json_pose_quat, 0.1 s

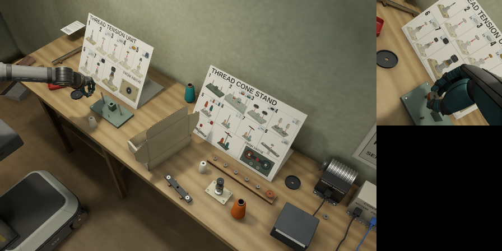R 474 -248 119, 0 0 -100, 95 30 0, 14, tips 12 25 105, 20 51 105, 6 52 105. Base. Camera -24 -1200 1108, 49 40 -78, 63 -78 0
{"arm": {"position": [0.474, -0.248, 0.119], "rotation": [0.000, -0.592, -0.806, 0.002], "gripper": 0.014, "thumb": [0.012, 0.025, 0.105], "index": [0.020, 0.051, 0.105], "middle": [0.006, 0.052, 0.105]}, "base": [0.000, 0.000, 0.000]}

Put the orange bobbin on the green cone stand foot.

{"arm": {"position": [0.479, -0.280, 0.085], "rotation": [0.000, -0.529, -0.849, 0.001], "gripper": 0.001, "thumb": [0.013, 0.035, 0.102], "index": [0.019, 0.045, 0.104], "middle": [0.005, 0.048, 0.104]}}
